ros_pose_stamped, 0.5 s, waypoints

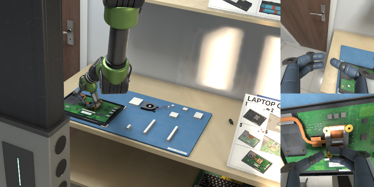R 443 115 880, 0 5 -100, 0 -100 -5, 10, tips 0 -15 129, 12 11 129, -12 12 129. L 461 372 1151, 71 15 -68, 18 -98 -2, 12, tips 0 15 129, 12 -14 130, -12 -14 131. Base. Camera -997 -737 1854, 82 33 -47, 41 -91 7
right_pose: {position: {x: 0.4425, y: 0.1151, z: 0.8795}, orientation: {x: -1.000, y: 0.001, z: 0.000, w: 0.025}}
right_gripper: {position: 0.0097}
right_thumb: {thumb_x: 0.0000, thumb_y: -0.0152, thumb_z: 0.1294}
right_index: {index_x: 0.0115, index_y: 0.0114, index_z: 0.1292}
right_middle: {middle_x: -0.0115, middle_y: 0.0117, middle_z: 0.1292}
left_pose: {position: {x: 0.4613, y: 0.3717, z: 1.1514}, orientation: {x: -0.914, y: -0.079, z: -0.394, w: 0.046}}
left_gripper: {position: 0.0125}
left_thumb: {thumb_x: 0.0000, thumb_y: 0.0152, thumb_z: 0.1293}
left_index: {index_x: 0.0115, index_y: -0.0144, index_z: 0.1301}
left_middle: {middle_x: -0.0115, middle_y: -0.0143, middle_z: 0.1305}
base: {forward: 0.0000, left: 0.0000, turn_left: 0.000}

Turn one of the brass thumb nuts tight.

right_pose: {position: {x: 0.4424, y: 0.1138, z: 0.9290}, orientation: {x: -1.000, y: 0.002, z: 0.000, w: 0.026}}
right_gripper: {position: 0.0131}
right_thumb: {thumb_x: 0.0000, thumb_y: -0.0154, thumb_z: 0.1293}
right_index: {index_x: 0.0115, index_y: 0.0154, index_z: 0.1312}
right_middle: {middle_x: -0.0115, middle_y: 0.0143, middle_z: 0.1305}
left_pose: {position: {x: 0.4611, y: 0.3709, z: 1.1517}, orientation: {x: -0.914, y: -0.079, z: -0.394, w: 0.046}}
left_thumb: {thumb_x: 0.0000, thumb_y: 0.0145, thumb_z: 0.1291}
left_index: {index_x: 0.0115, index_y: -0.0145, index_z: 0.1301}
left_middle: {middle_x: -0.0115, middle_y: -0.0137, middle_z: 0.1304}
base: {forward: -0.0001, left: -0.0001, turn_left: 0.000}
